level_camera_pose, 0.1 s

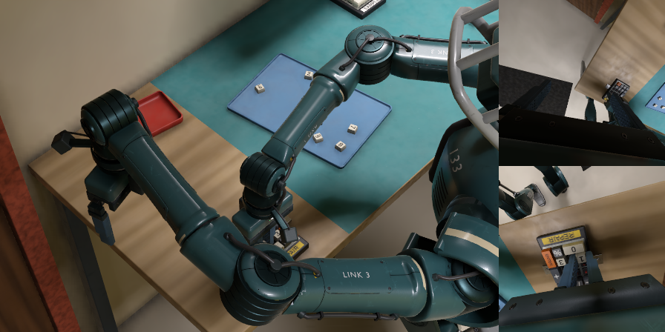R 2 1300 854, 0 100 0, -71 0 -71, 17. L -202 1034 747, 0 100 0, 48 0 88, 110. Base. Camera 1340, -1 78 62, 100 2 0
R501825464500600500429500429017 L450758437500600500548500588110 B500500500

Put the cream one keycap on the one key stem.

R501825464500600500429500429032 L449758437
